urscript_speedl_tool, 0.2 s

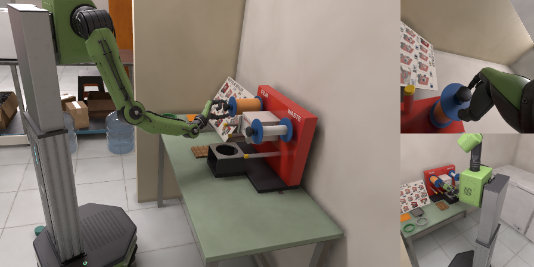R 161 513 1317, 96 0 29, -22 -67 71, 33, tips 15 16 124, 15 85 126, 6 43 74, -10 40 66. Base. Camera 775, 3 44 90, 100 -8 0

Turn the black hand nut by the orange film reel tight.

speedl(in_tool([-0.049, 0.093, 0.000, -0.06, 0.04, -0.02]), a=5)
rq_move(177)
set_thumb([0.000, 0.000, 0.000])
set_index([0.003, -0.013, 0.000])
set_middle([0.000, 0.000, 0.000])
set_ring([0.000, 0.000, 0.000])
set_base([0.000, 0.000, -0.01])
